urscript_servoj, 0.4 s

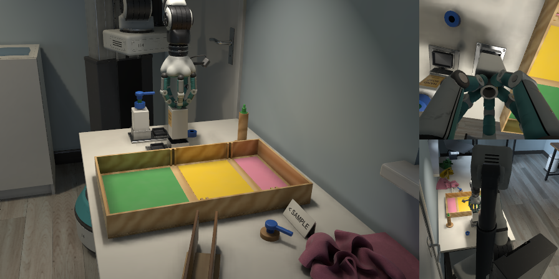R joints 20 39 94 0 47 44, 601 -201 166, 0 0 -100, 43 -90 0, 19, tips 0 -17 147, 17 -6 146, 10 14 147, -10 14 147, -17 -5 146. Torso joints 686. Base. Camera 1546 -939 543, -68 63 -39, 67 74 3
servoj([0.3556, 0.6752, 1.6405, -0.0019, 0.8205, 0.7748])
rq_move(224)
set_thumb([0.000, -0.017, 0.147])
set_index([0.017, -0.006, 0.146])
set_middle([0.010, 0.014, 0.147])
set_ring([-0.010, 0.014, 0.147])
set_little([-0.017, -0.005, 0.146])
set_torso([0.686])
set_base([0.000, 0.000, 0.0000])

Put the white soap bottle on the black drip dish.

servoj([0.3567, 0.6976, 1.6404, -0.0026, 0.7990, 0.7829])
rq_move(249)
set_thumb([0.000, 0.002, 0.135])
set_index([-0.007, 0.005, 0.129])
set_middle([-0.004, -0.010, 0.129])
set_ring([0.005, -0.009, 0.130])
set_little([0.008, 0.002, 0.129])
